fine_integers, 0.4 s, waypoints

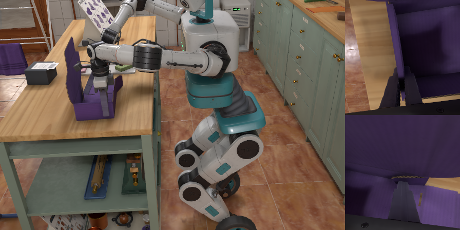R 575 4 42, 48 22 -85, 12 -98 -18, 0. L 474 181 30, 1 0 -100, 3 -100 0, 9. Base. Camera 254 1517 762, -3 -87 -50, -100 6 -4
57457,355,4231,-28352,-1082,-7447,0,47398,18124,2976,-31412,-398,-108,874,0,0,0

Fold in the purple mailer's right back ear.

55701,-716,7974,-28155,-1090,-7154,0,47358,18167,2389,-31395,-317,-60,0,-3,-2,-2
